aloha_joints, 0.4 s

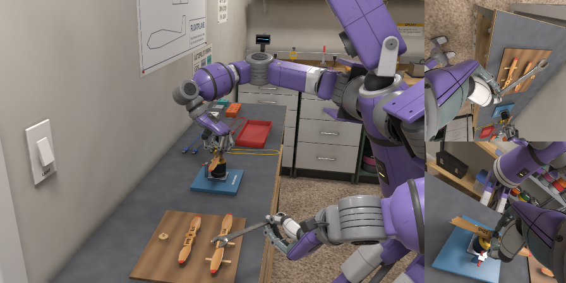R joints 128 46 -110 78 130 -100 -124, 463 -248 107, 0 0 -100, -90 44 0, 9, tips 18 30 106, 18 63 109, 7 45 63, -10 43 55. L joints 82 98 -71 122 -44 40 -69, 420 243 150, 43 -90 0, 0 0 100, 0, tips 16 -40 124, 24 -54 125, 6 -53 124, -10 -38 58. Torso joints 417. Base. Camera 623 916 583, -11 -93 -35, -99 12 1
[1.423, 1.709, -1.236, 2.130, -0.761, 0.696, -1.213, 0.00, 0.016, -0.040, 0.124, 0.024, -0.054, 0.125, 0.006, -0.053, 0.124, -0.010, -0.038, 0.058, 2.227, 0.799, -1.926, 1.361, 2.273, -1.747, -2.165, 0.10, 0.018, 0.030, 0.106, 0.018, 0.063, 0.109, 0.007, 0.045, 0.063, -0.010, 0.043, 0.055, 0.417, 0.000, 0.000, 0.000]

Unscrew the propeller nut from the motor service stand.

[1.418, 1.704, -1.244, 2.125, -0.762, 0.690, -1.221, 0.00, 0.018, -0.064, 0.113, 0.021, -0.042, 0.120, 0.005, -0.042, 0.118, -0.010, -0.038, 0.058, 2.277, 1.084, -1.964, 1.597, 2.334, -1.257, -1.465, 0.10, 0.018, 0.030, 0.106, 0.018, 0.063, 0.108, 0.007, 0.045, 0.064, -0.010, 0.042, 0.057, 0.420, 0.000, 0.000, 0.000]
